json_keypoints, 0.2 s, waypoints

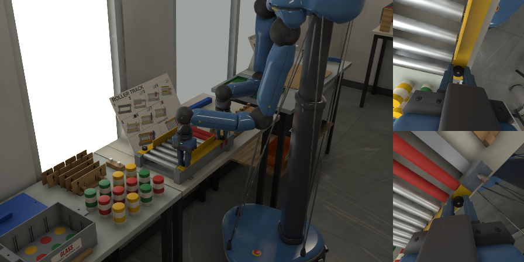R 282 14 81, 0 0 -100, -98 -20 0, 25. L 457 248 81, 0 0 -100, -85 53 0, 25. Base. Camera 454 1848 1081, -3 -88 -47, -100 2 2
{"right": {"points": [281.8, 13.5, 201.1, 303.5, 18.3, 81.1, 259.6, 9.4, 81.1]}, "left": {"points": [457.5, 248.7, 201.0, 438.5, 260.2, 81.0, 476.5, 236.5, 81.0]}, "base": [0.0, 0.0, 0.000]}

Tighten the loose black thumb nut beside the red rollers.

{"right": {"points": [282.0, 11.8, 200.0, 297.5, 7.6, 80.0, 266.3, 16.9, 80.1]}, "left": {"points": [457.5, 249.2, 200.9, 449.0, 263.3, 80.9, 465.6, 234.7, 80.9]}, "base": [-0.2, -0.4, -0.001]}
